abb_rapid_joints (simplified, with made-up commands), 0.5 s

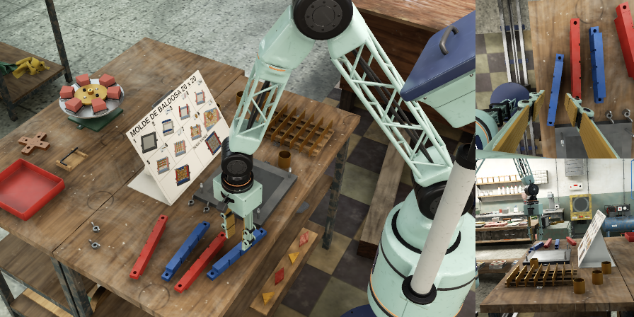R joints -29 31 132 -3 17 -46, 512 266 90, 0 -2 -100, 98 -20 0, 56. Torso joints 166. Base. Camera -54 1171 1403, 39 -62 -68, -85 -53 0
MoveAbsJ [-29.4,31.2,132.2,-3.0,17.0,-46.2], v10, fine, tool0;
g_MoveTo 56.0;
Set_torso [165.5];
Set_base [0.0,0.0,0.0];

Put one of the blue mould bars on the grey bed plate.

MoveAbsJ [-29.0,32.1,132.5,0.0,15.3,-49.2], v30, fine, tool0;
Set_base [0.0,0.1,0.0];
